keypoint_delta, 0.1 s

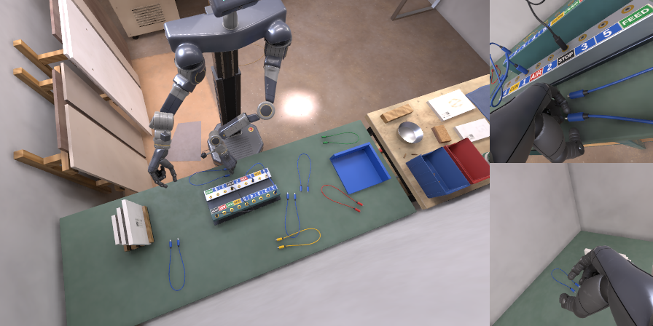R -287 854 235, 45 65 -61, -80 -1 -60, 14, tips 15 26 124, 15 67 125, 7 44 74, -10 40 66, -21 39 60. L -86 1274 437, 0 100 0, -62 0 79, 15, tips 17 -26 107, 17 -68 108, 6 -43 75, -10 -40 66, -21 -39 60. Base. Camera 2131, 1 94 35, 100 -1 0

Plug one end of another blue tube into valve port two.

R500500500496500497504500503t501500500i500499500m500500499r500500500l500500500 L496502495506501498493501504t500495500i501505500m500500500r500500499l500500500 B500500500
